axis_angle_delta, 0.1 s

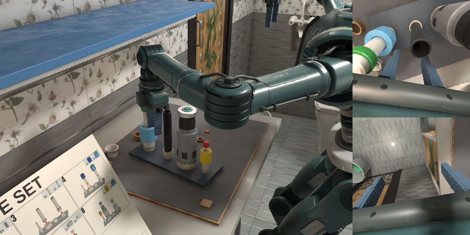R 309 -298 1191, 0 0 -100, 0 100 0, 110. L 488 328 985, 1 0 -100, -79 61 0, 41. Base. Camera 67 1016 1427, 40 -79 -46, -89 -45 -1

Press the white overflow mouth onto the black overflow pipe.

right position: 0.0 0.0 0.0
left position: 3.5 1.8 -0.6; rotation: 0.73 -0.43 0.54 4.6; gripper: 5.5
base: 0.0 0.0 0.0
